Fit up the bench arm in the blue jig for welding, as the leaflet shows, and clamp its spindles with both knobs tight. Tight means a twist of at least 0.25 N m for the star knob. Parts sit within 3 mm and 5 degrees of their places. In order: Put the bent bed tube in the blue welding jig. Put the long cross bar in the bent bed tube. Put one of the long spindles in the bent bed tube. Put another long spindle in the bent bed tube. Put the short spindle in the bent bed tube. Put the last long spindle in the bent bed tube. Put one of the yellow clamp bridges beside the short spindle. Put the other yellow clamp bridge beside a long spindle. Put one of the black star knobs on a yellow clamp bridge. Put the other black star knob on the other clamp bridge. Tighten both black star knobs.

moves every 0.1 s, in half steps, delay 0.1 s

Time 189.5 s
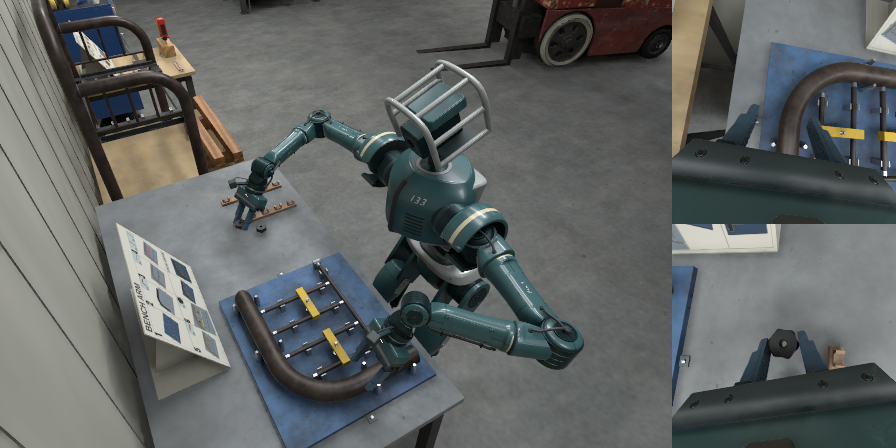C542 R414755537459582460431500572039e483705618 L509740388449583480462499592068e610705384

R563478406500488500500
R566488403500486500500
R565492401497486499500e458504455
R566494403497488499500e456500450
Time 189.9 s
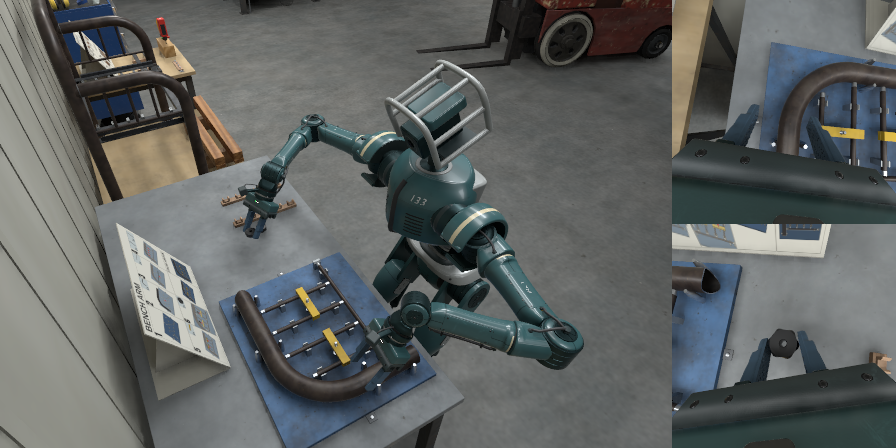C542 R427750518462582457424499565039e477706612 L509740388449583480462499592068e610705384

R566492403500488500500
R567492405500488500500
R566492403500488500500
R567494405500488500500
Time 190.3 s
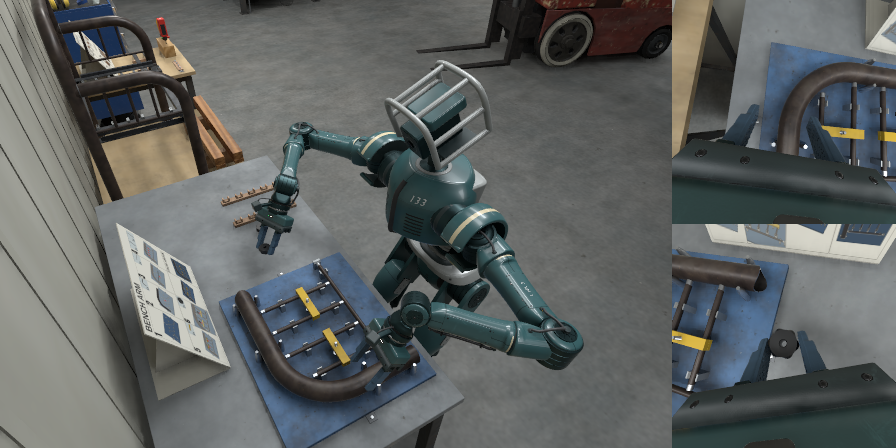C542 R441749498466582454419500559039e467707600 L509740388449583480462499592068e610705384

R566492403500488500500
R564492404498488501500e465498406
R564492404498486501500
R564492404500486500500
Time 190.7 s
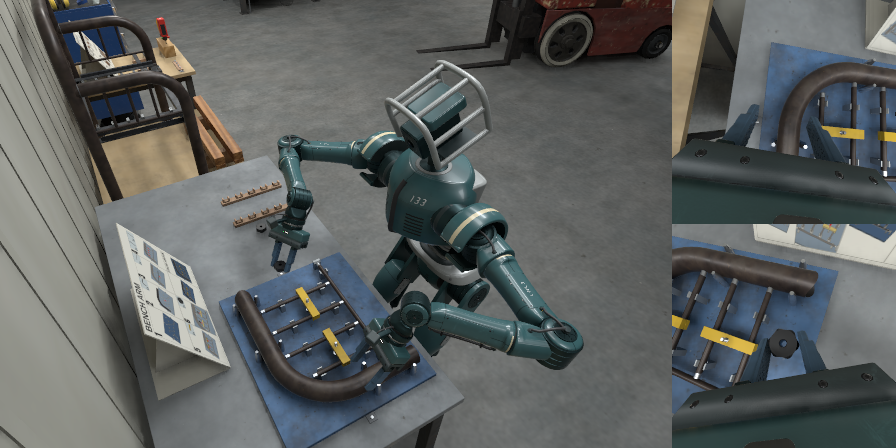C542 R454747477470582451414500552039e459708581 L509740388449583480462499592068e610705384

R567492405499488498500
R567492405499488498500
R567492405498488501500
R566492403498488501500e509488391
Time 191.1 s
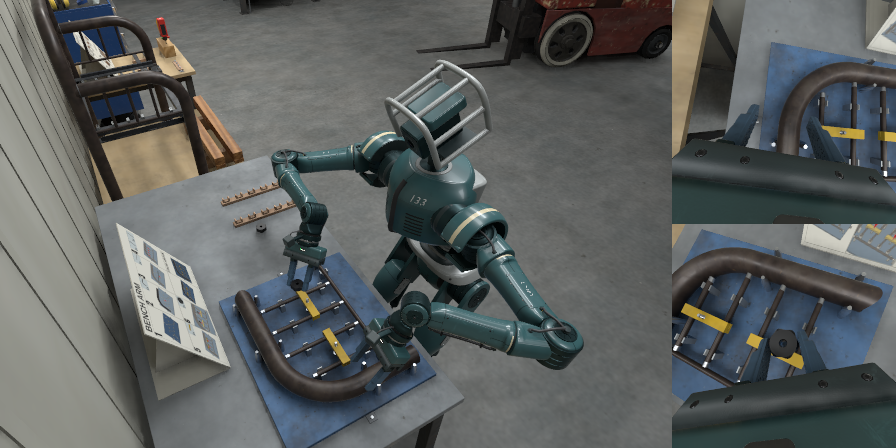C542 R468746457476582448410500543039e455709558 L509740388449583480462499592068e610705384

R565492405500488500500e517488394
R565492405500488500500e525492395
R565492405498488501500
R564494408498488501500
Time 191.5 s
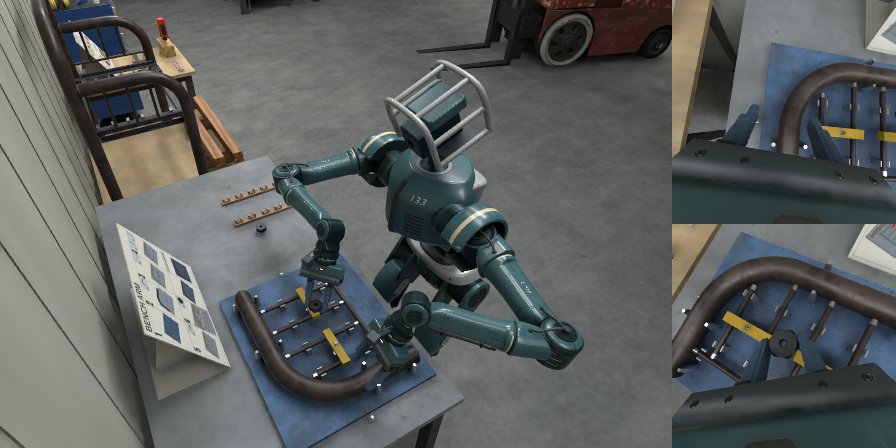C542 R482744437480582447407500536039e459707536 L509740388449583480462499592068e610705384

R557504420500488500500
R546516436500490500500
R526526460
R512528482
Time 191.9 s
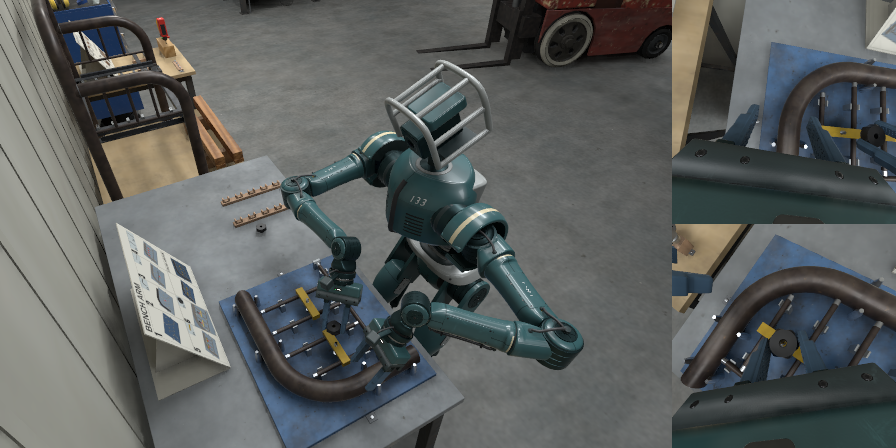C542 R493746421484582446404500528039e466707519 L509740388449583480462499592068e610705384

R502518495
hold
hold
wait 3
R500514500
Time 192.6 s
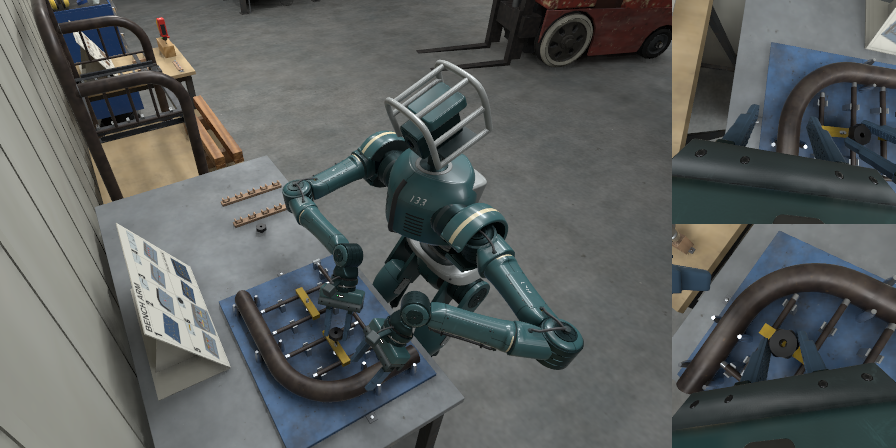C542 R494749420484582445404500528039e468709517 L509740388449583480462499592068e610705384

R498526501
R498528501
R498522501
R501522502
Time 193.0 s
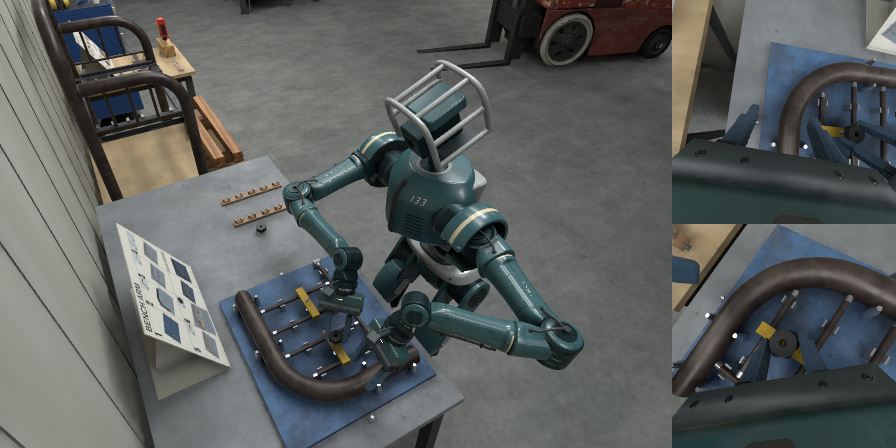C542 R494753420484582445404500529039e468711517 L509740388449583480462499592068e610705384

R501520502
R500512500
hold
hold
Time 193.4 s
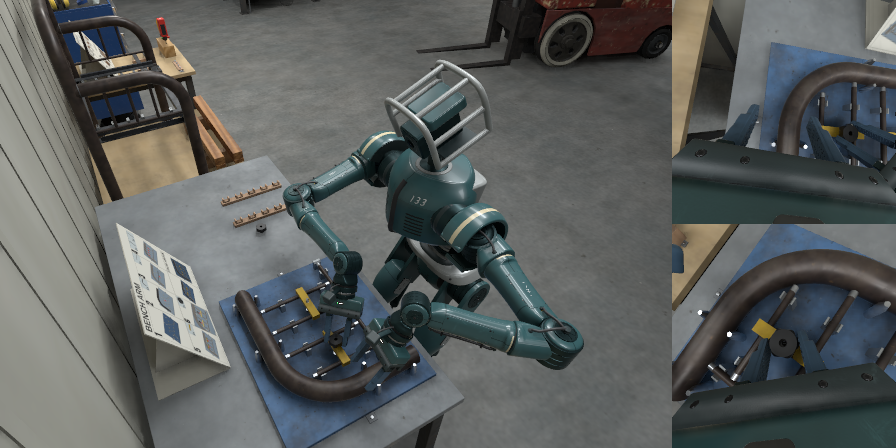C542 R494757420484582445404500529039e468713517 L509740388449583480462499592068e610705384

hold
R500504500502500499517
hold
hold
hold
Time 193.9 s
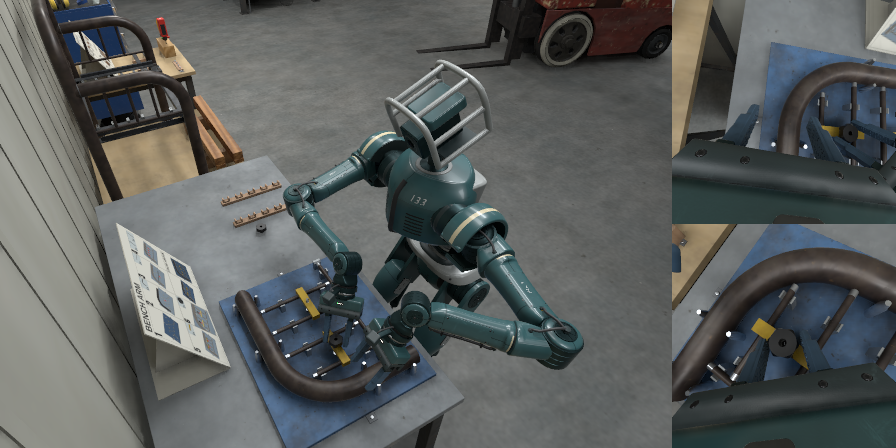C542 R494757420484582445404500529049e468713517 L509740388449583480462499592068e610705384

hold
hold
R501484502
R500458504
R487442521498506501505
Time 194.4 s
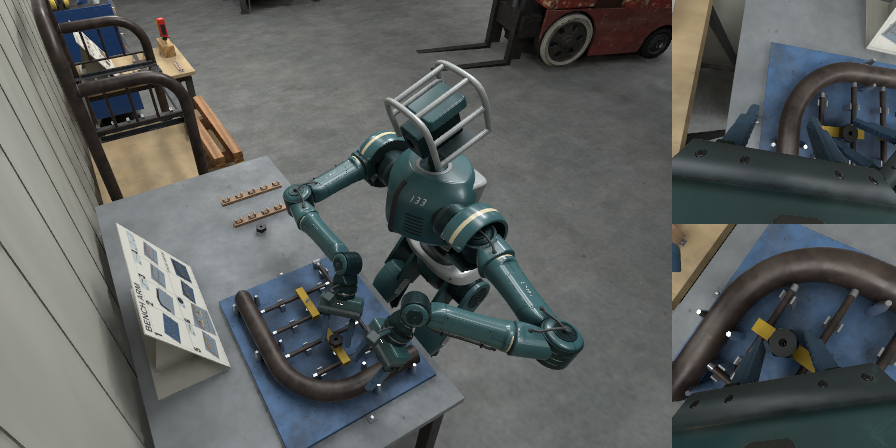C542 R494757420484582446404500529055e468713517 L509740388449583480462499592068e610705384

R473446547500514500500
R460464572500522500500
R452486589500528500500
R448502600500530500500e467492578
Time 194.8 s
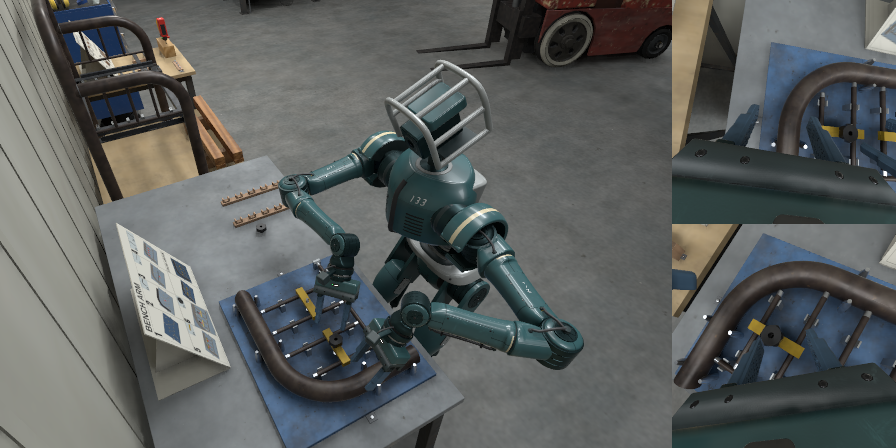C542 R490746427480582446406500535060e464708524 L509740388449583480462499592068e610705384

R447506602502530499500
R447508602502530499500
R447508602502530499500
R445508603500530500500
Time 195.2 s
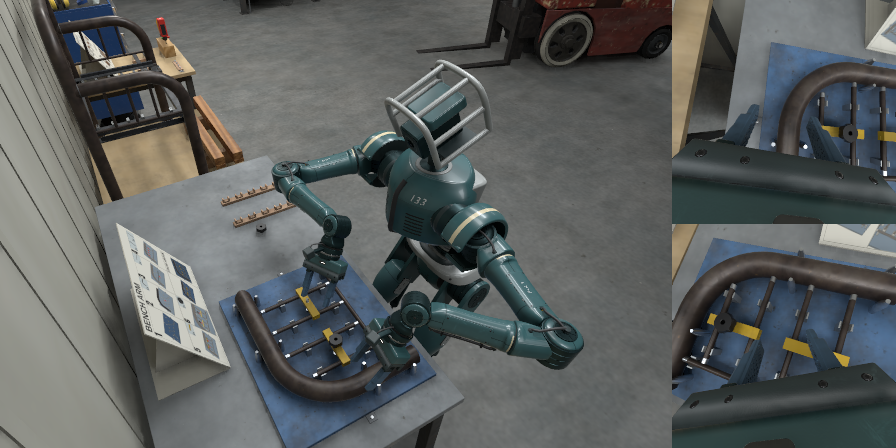C542 R478746450468582452417500556060e457707541 L509740388449583480462499592068e610705384

R445508603500532500500
R448508604502532499500
R448508604502530499500e504496592
R448508604502530499500e509496599
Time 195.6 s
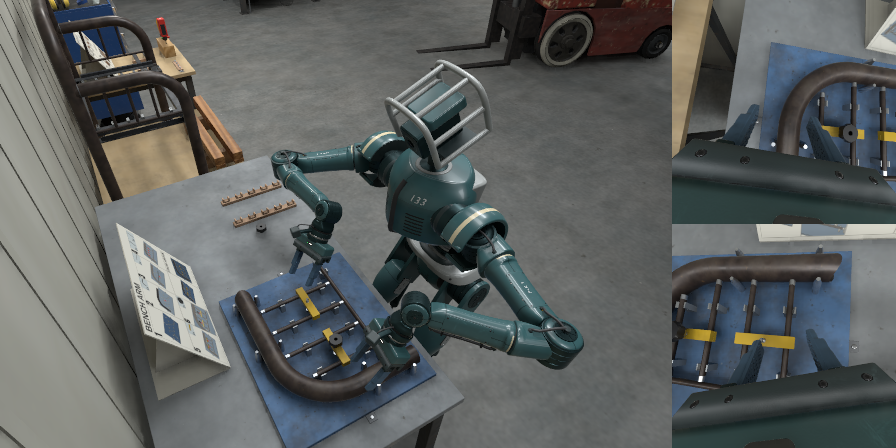C542 R467748472459582460431501573060e455709560 L509740388449583480462499592068e610705384

R447508602500530500500e517498597
R447506602500530500500e524498594
R448508604502530499500e530494596
R448506604502530499500
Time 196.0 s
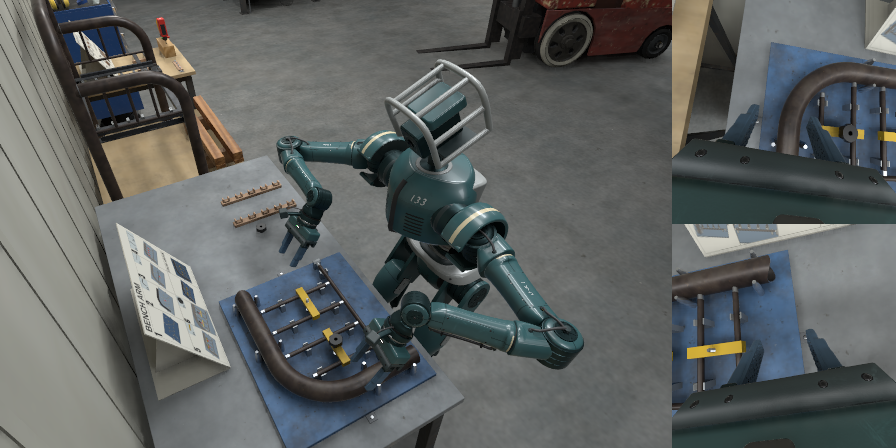C542 R456749493451582470449501586060e459708581 L509740388449583480462499592068e610705384

R450506603501530502500
R450508603501530502500
R450508603502530499500
R449506602502530499500
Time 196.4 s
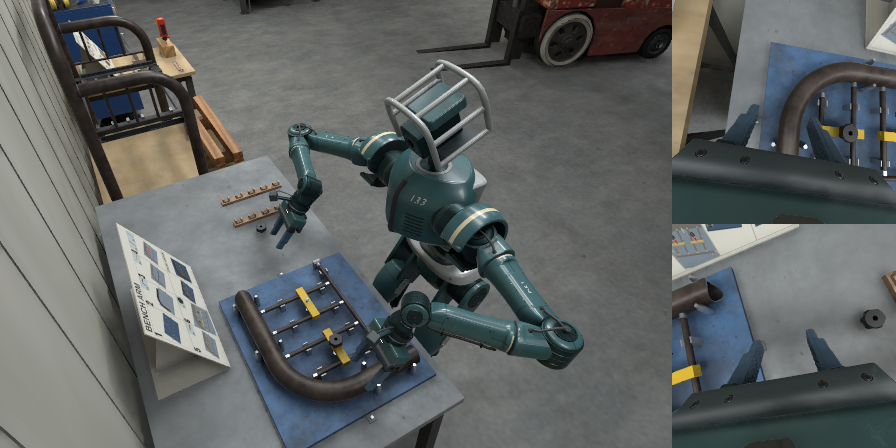C542 R446750513446582480466501594060e467707600 L509740388449583480462499592068e610705384

R450506603500530500500
R450510603501532502500
R452516600501532502500
R461528581500526500500
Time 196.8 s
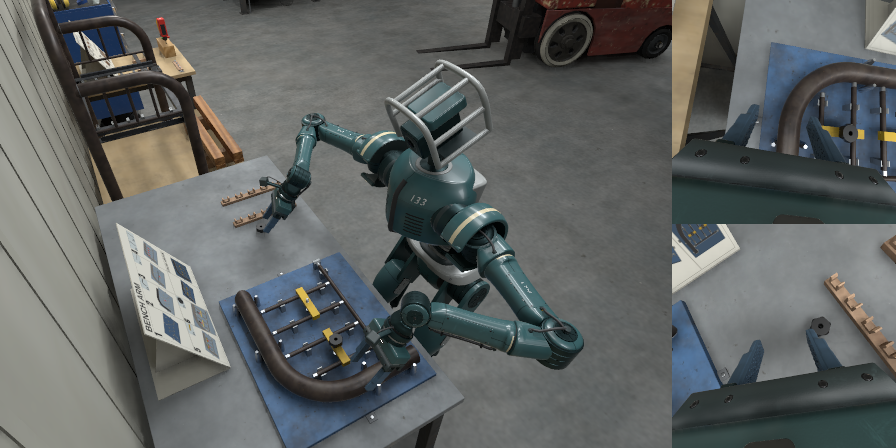C542 R436752534443582492487501599060e479706614 L509740388449583480462499592068e610705384

R474546555500516500500
R487552530
R496544511
R499526503
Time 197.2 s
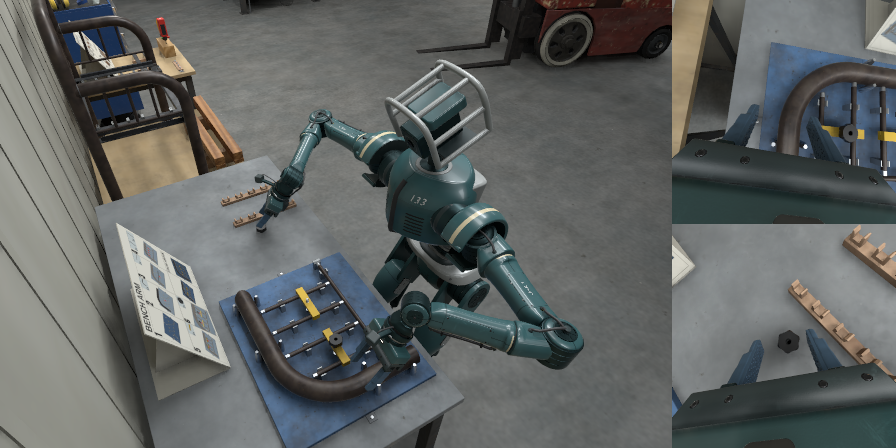C542 R429759549443582501503500600060e484706619 L509740388449583480462499592068e610705384

R500512500
hold
hold
hold
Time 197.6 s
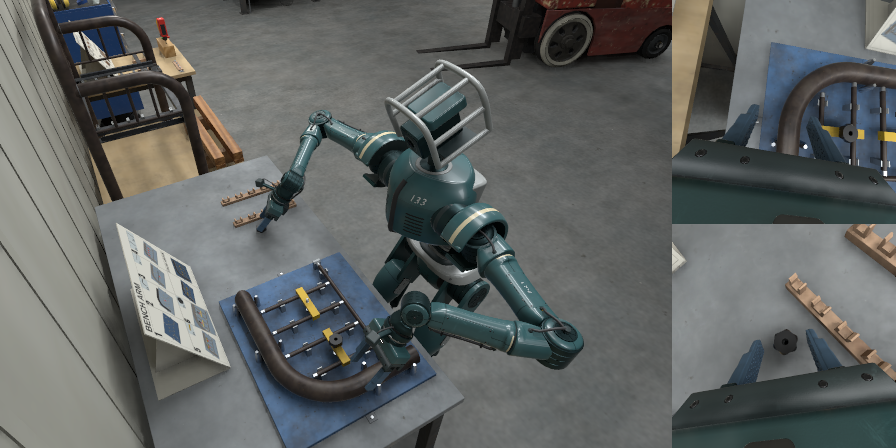C542 R428764550442582501503500600060e484706619 L509740388449583480462499592068e610705384

hold
R497516499
R493532499502500499500
R495538498
R497530499
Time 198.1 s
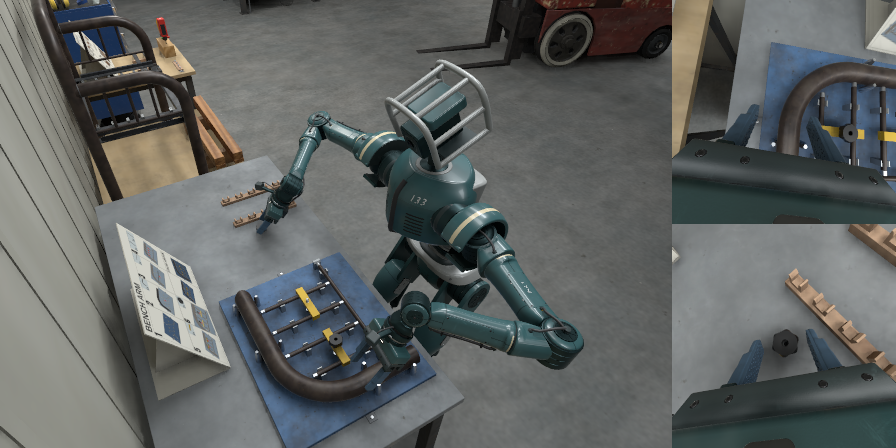C542 R427768550443582502503500600060e483707618 L509740388449583480462499592068e610705384

R501518502
hold
hold
R501500497499500498460
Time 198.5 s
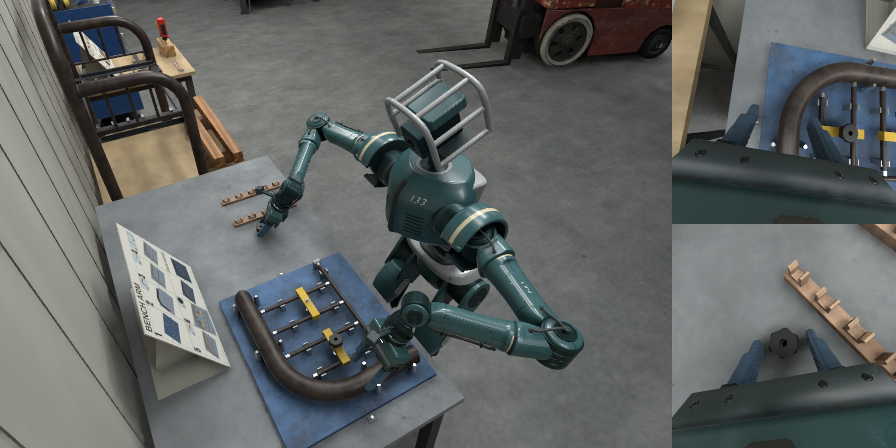C542 R427771550443582502503499600060e483708618 L509740388449583480462499592068e610705384

R500500500499500498460
R500498500500500500460
R500498500500500500460
R499500498500500500460
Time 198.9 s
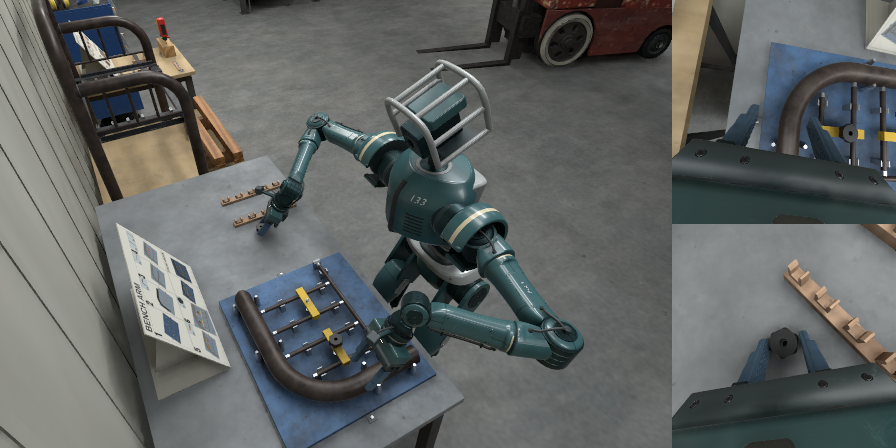C542 R427771550443582502503500600039e483708618 L509740388449583480462499592068e610705384

R500500500500500500490
R500500500500500500490
R500500500500500500490
hold
hold
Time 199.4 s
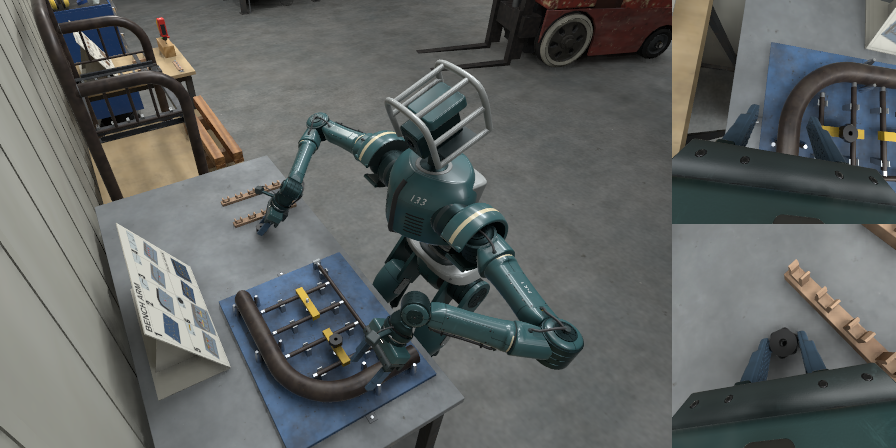C542 R427771550443582502503500600038e483708618 L509740388449583480462499592068e610705384

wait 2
R500472500
R500444500
R503424492
R507422482501498502500e492482497
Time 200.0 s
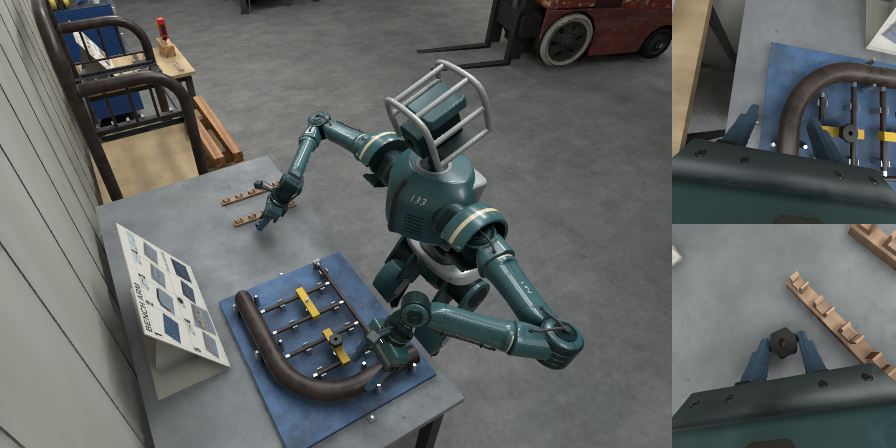C542 R427764550443582502503500600038e483707618 L509740388449583480462499592068e610705384

R519434454501486502500
R533454426500474500500
R545474408499468498500
R548484400500466500500
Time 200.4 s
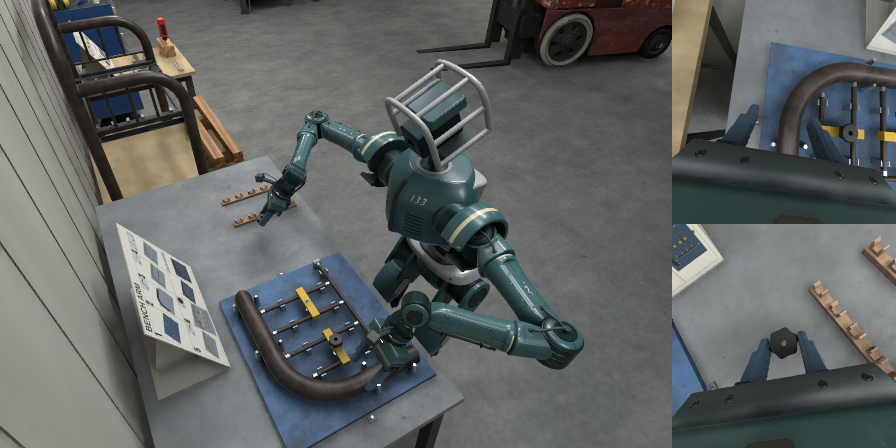C542 R433751538443582495490500600038e480705616 L509740388449583480462499592068e610705384

R550490397500466500500
R550490397500466500500e448506433
R550490397497466499500e452500432
R550490397497466499500e454500422
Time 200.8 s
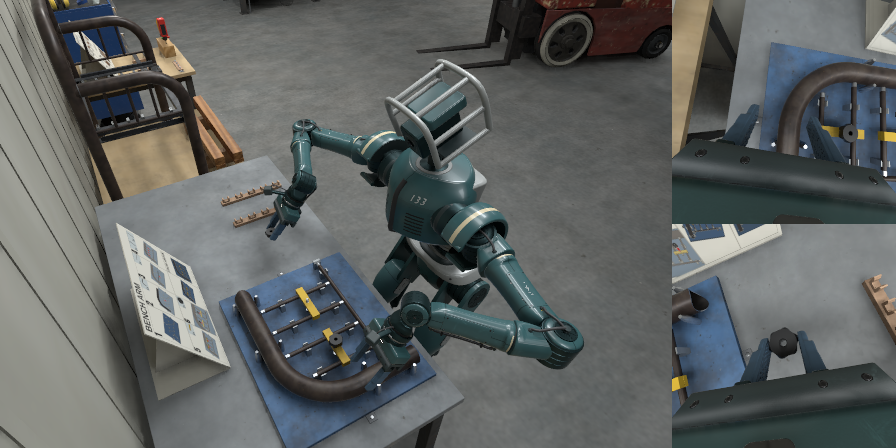C542 R442749519446582483469499595038e470706604 L509740388449583480462499592068e610705384

R552490396500466500500e455500417
R553490398500466500500
R551490398498466501500
R551490398497466499500
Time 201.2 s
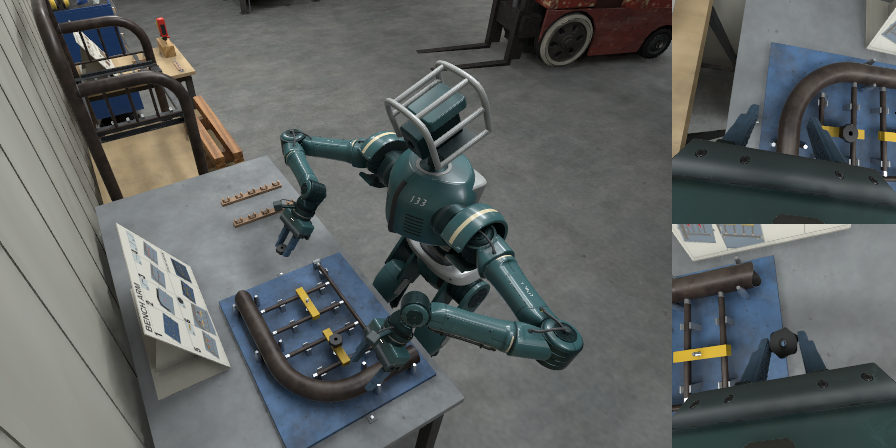C542 R454747495452582469444499583038e461706587 L509740388449583480462499592068e610705384

R553490398499466498500
R553488398500466500500
R552488400498466501500e492492407
R550492406498468501500e496490417
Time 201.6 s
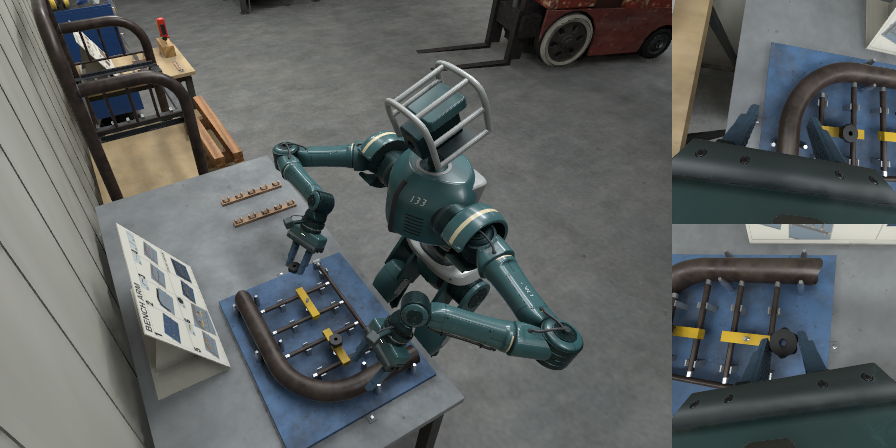C542 R465745474462582458426500567038e456707567 L509740388449583480462499592068e610705384

R540504423500474500500
R531516442499480498500
R518524468497488499500
R509526485
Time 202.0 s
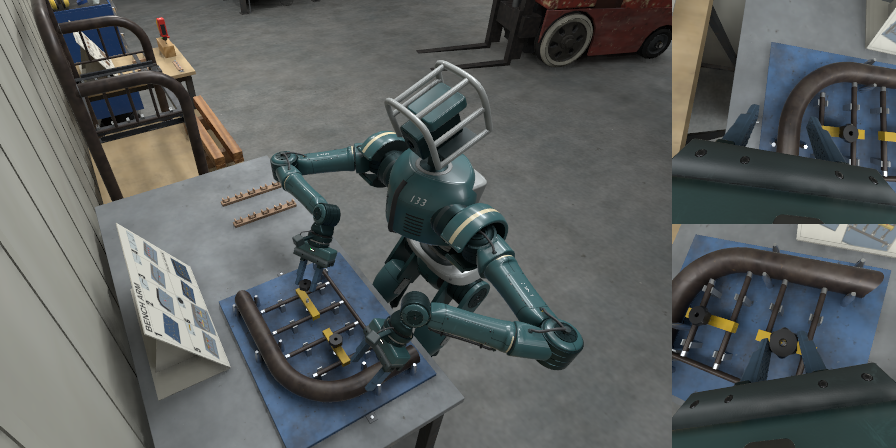C542 R473746459470582452415500553038e455707553 L509740388449583480462499592068e610705384

R502518495
hold
hold
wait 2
R498512501503500501500
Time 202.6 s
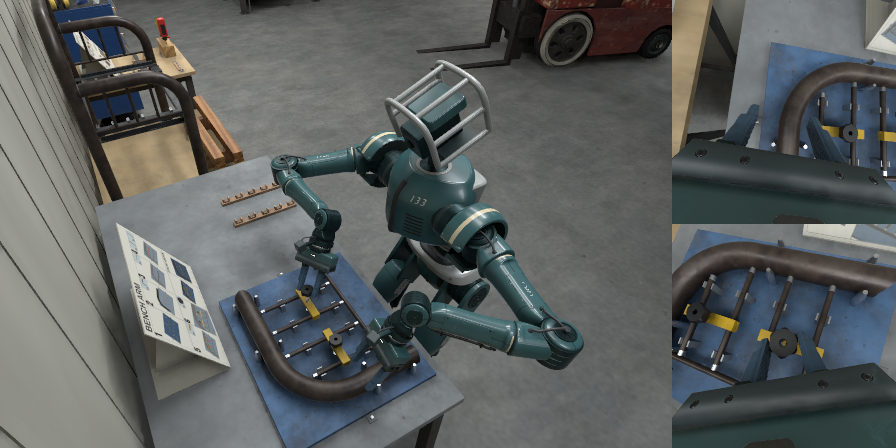C542 R474749458470582451415501552038e456709551 L509740388449583480462499592068e610705384

R496522502
R499526503
R499522503
R500520500
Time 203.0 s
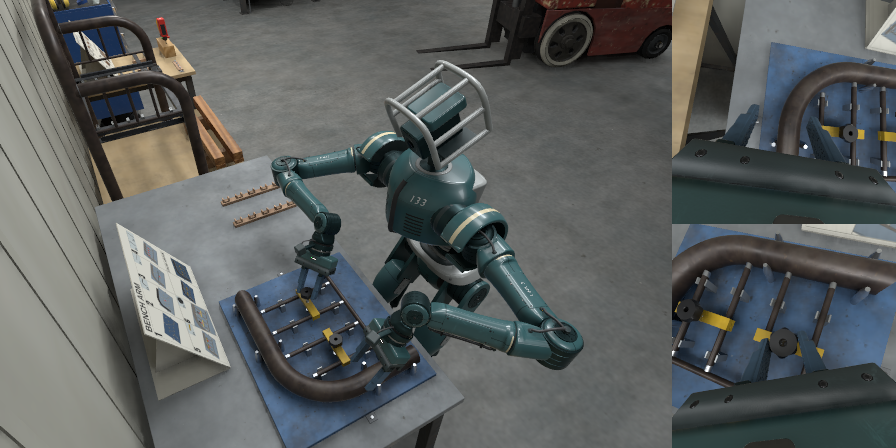C542 R473752458470582452415499552038e456711551 L509740388449583480462499592068e610705384

R500520500
hold
hold
hold
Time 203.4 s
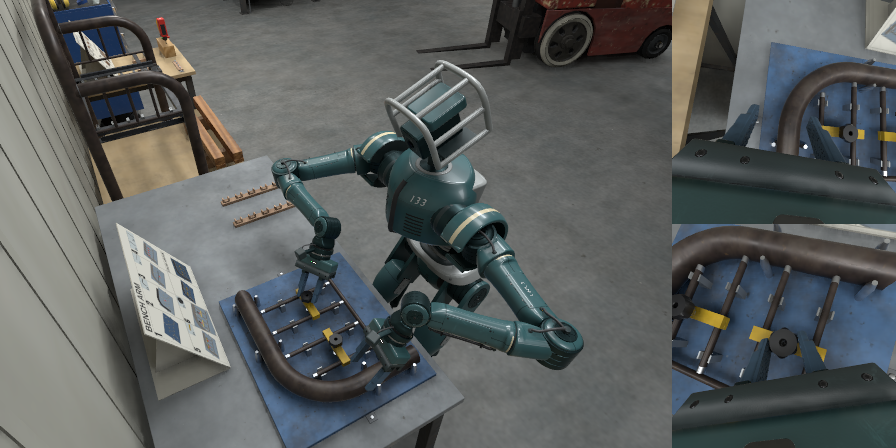C542 R473756458470582452415500552038e456713552 L509740388449583480462499592068e610705384

R501502502500500500517 L491504519503502492488
R501502502502500499518 L481510541507506482500
R500502500508500494500 L470514561511508471500
R499502498516500491500 L466516572511510467500
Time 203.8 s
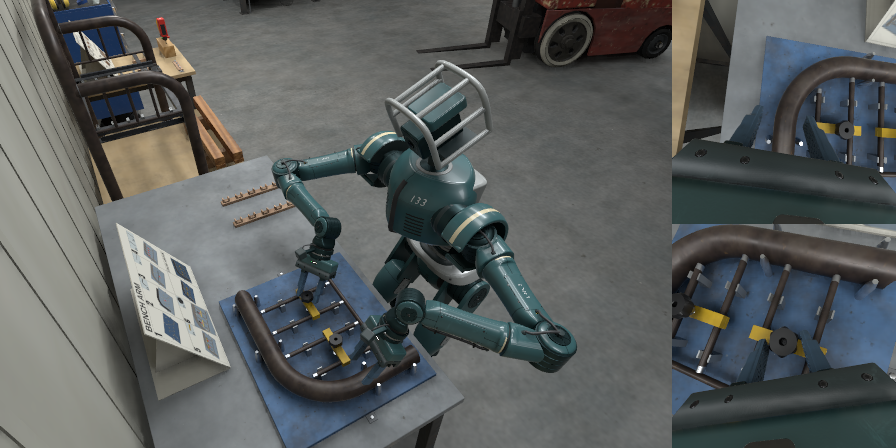C542 R473757458470583452415500552050e456713552 L508741392454587483463499593056e605707382

R500502500524500485500 L464516577512512464500e378514495
R501502502529500483500 L466514576512512462500e377504504
R500502500533500481500 L470514575510510463500
R503504501532500479500 L472516569508510464500
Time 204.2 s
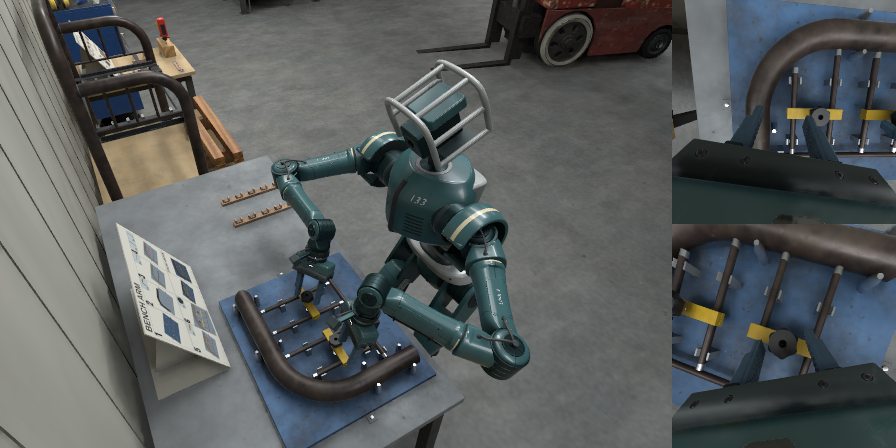C542 R473757458479592466415500552056e457710546 L501744407476597493470499596056e580710381

R501502502530502480500 L475518557509508470500
R501502502529500483500 L482520543505506478500e437498521
R503500501526500484500 L490526526503504488500e469490509
R503498501521500488500 L491528515e488492503
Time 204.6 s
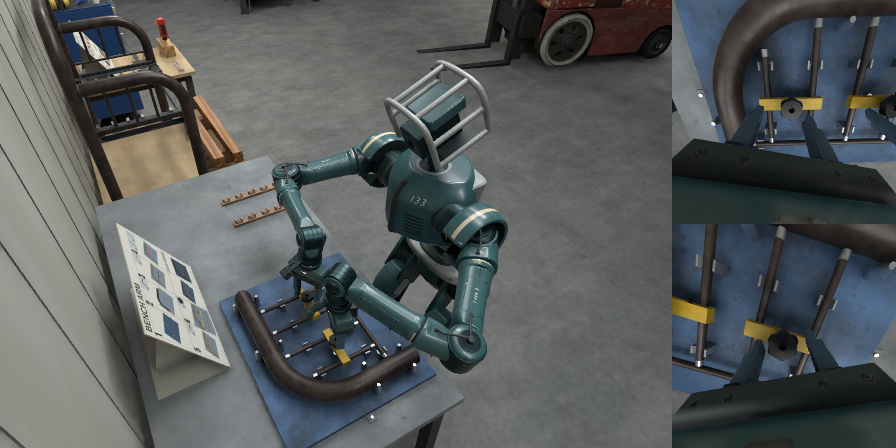C542 R474758458493599488415500552056e458708538 L495748419498600499476500597056e561710385

R501500502516500491500 L495518504e498502501
R499496498508500494500 L497504503
R500502500505500498500
hold
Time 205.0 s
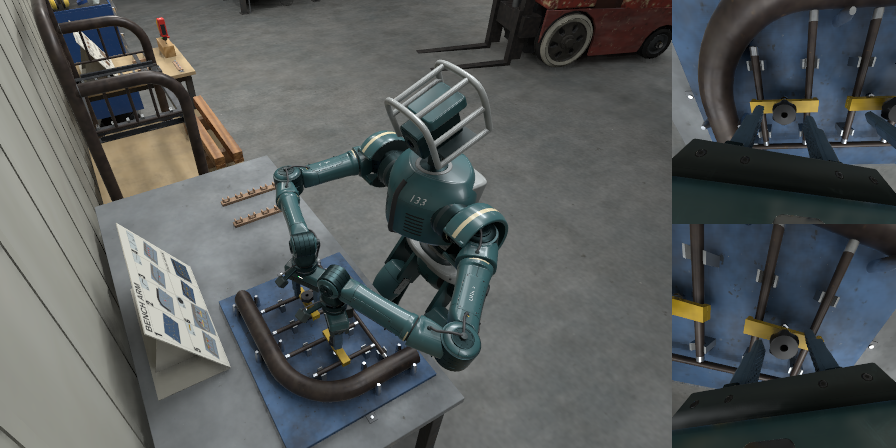C542 R474757458500600499415501552056e460707533 L494751421500600500477500597056e559710386

R500500500
hold
hold
hold
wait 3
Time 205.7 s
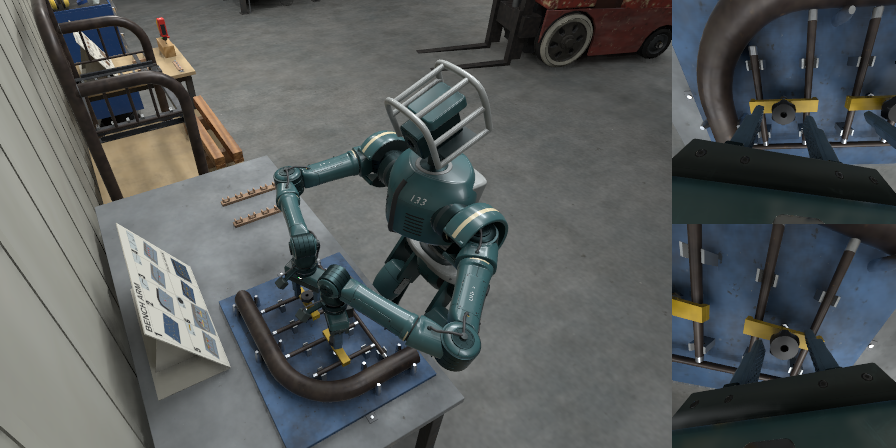C542 R474758458500600500415500552056e460707532 L494752421500600500477500597056e559710386

hold
R500502500497500499500 L503518501
L505536502499500498500
L503542503
R500500500 L501532502
